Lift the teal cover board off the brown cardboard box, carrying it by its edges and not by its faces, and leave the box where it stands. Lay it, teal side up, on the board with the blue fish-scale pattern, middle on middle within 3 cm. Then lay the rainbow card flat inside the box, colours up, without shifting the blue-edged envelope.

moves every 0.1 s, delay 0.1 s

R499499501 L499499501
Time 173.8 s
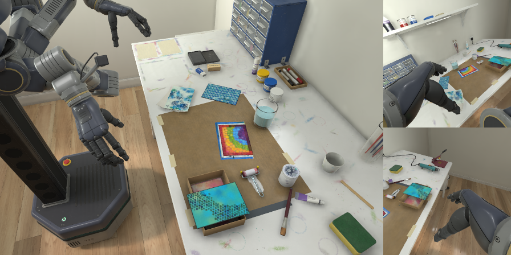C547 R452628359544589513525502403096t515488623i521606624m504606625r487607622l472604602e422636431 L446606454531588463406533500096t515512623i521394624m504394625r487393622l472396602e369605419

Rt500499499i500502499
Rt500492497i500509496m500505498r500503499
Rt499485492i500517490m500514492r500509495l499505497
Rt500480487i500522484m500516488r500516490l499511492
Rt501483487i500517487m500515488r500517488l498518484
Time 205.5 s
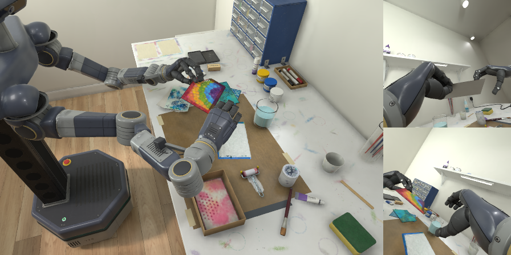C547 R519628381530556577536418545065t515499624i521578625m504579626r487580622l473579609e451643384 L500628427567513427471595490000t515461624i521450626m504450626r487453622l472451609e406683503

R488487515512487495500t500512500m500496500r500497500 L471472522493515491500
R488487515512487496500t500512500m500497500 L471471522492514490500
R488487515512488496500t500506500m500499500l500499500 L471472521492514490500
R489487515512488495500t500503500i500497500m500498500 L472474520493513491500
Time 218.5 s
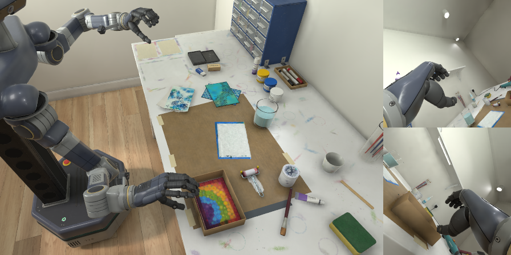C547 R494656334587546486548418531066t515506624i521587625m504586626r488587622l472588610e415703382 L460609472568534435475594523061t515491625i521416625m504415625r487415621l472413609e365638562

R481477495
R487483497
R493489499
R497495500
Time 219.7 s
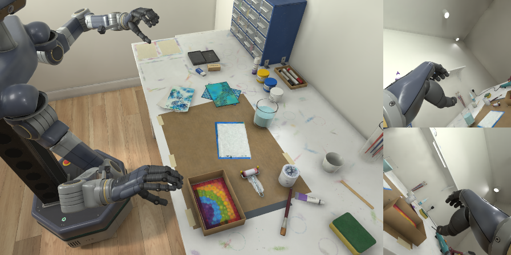C547 R485645332587547486549418531069t515505625i521589625m504589625r487589622l472591609e421699377 L460609472568534435475594523061t515491625i521416625m504415625r487415621l472413609e365638562

hold
hold
hold
hold
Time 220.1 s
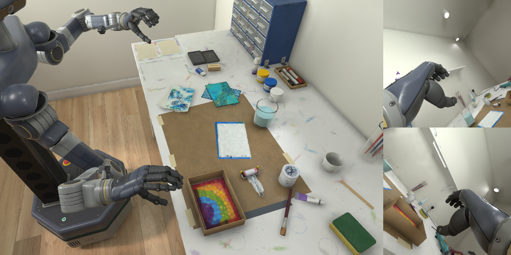C547 R485645332587547486549418531069t515505625i521589625m504589625r487589622l472591609e421699377 L460609472568534435475594523061t515491625i521416625m504415625r487415621l472413609e365638562

done
